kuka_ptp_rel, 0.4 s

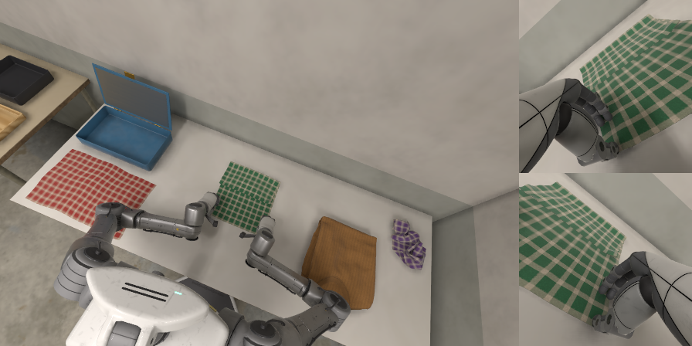R joints 30 48 -70 128 6 -83 83, 504 -155 820, 1 0 -100, 100 0 1, 34, tips 14 26 134, 25 76 135, 7 76 136, -11 77 131. L joints 27 36 -65 124 1 -90 77, 505 102 820, 2 0 -100, -100 0 -2, 35, tips 14 -26 134, 25 -76 135, 7 -76 135, -12 -77 131. Torso joints 755. Base. Camera 142 -114 1982, 48 6 -87, 36 -92 14

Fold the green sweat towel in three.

R: PTP_REL {A1 -0.27, A2 -0.10, A3 -0.21, A4 -0.47, A5 -0.56, A6 0.42, A7 0.06}
R: GRIP(34.5)
L: PTP_REL {A1 -0.21, A2 -0.09, A3 -0.15, A4 -0.44, A5 -0.29, A6 0.44, A7 0.05}
L: GRIP(34.3)
